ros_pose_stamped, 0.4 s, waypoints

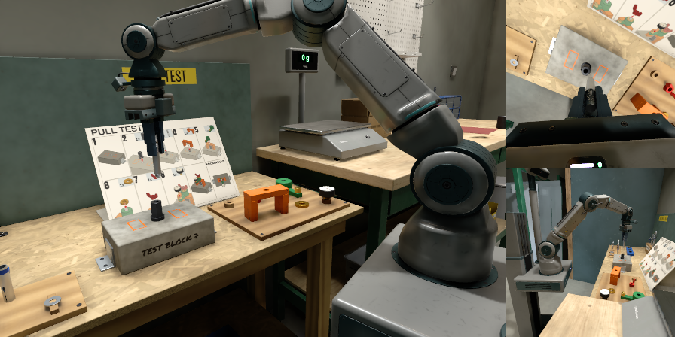R 606 217 224, 1 -1 -100, 32 -95 2, 15. Base. Camera -7 603 355, 62 -74 -25, -77 -64 -2
pose: {position: {x: 0.6058, y: 0.2167, z: 0.2236}, orientation: {x: 0.987, y: 0.162, z: 0.006, w: 0.007}}
gripper: {position: 0.0150}
base: {forward: 0.0000, left: 0.0000, turn_left: 0.000}

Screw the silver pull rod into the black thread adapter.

pose: {position: {x: 0.6051, y: 0.2296, z: 0.2215}, orientation: {x: 0.979, y: 0.202, z: 0.005, w: 0.006}}
gripper: {position: 0.0007}
